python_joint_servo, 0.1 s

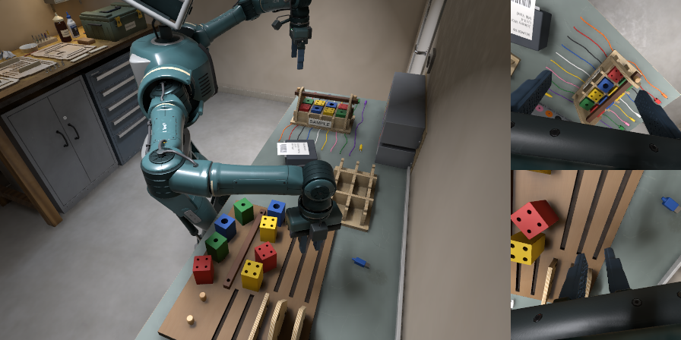R joints 101 88 -101 81 -89 90 -104, 374 -596 992, 0 1 -100, 99 11 0, 24. L joints 110 28 -86 88 -73 103 -118, 468 110 1163, 0 0 -100, 0 100 0, 110. Torso joints 424. Base. Camera 232 -1022 1599, 4 76 -65, 100 -8 -3
right.servo_j([1.761, 1.541, -1.763, 1.408, -1.557, 1.567, -1.811])
right.gripper.move(0.024)
left.servo_j([1.917, 0.493, -1.508, 1.533, -1.267, 1.803, -2.055])
left.gripper.move(0.110)
torso.move(0.424)
base.move(0.000, 0.000, 0.000)

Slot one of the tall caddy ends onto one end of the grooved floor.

right.servo_j([1.758, 1.593, -1.732, 1.323, -1.581, 1.598, -1.782])
